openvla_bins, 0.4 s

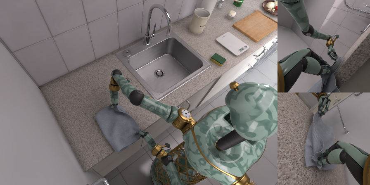R -152 78 1029, -30 53 79, 8 84 -54, 0, tips 12 35 106, 19 42 106, 3 41 106. L 1 223 952, -69 -18 70, 30 81 50, 0, tips 13 -32 106, 18 -42 106, 3 -41 106. Camera 1867, 5 -52 -85

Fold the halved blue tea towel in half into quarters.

119 123 109 116 144 139 1 128 128 128 128 128 128 128 128 128 118 125 107 164 155 114 0 128 128 128 128 128 128 128 128 128
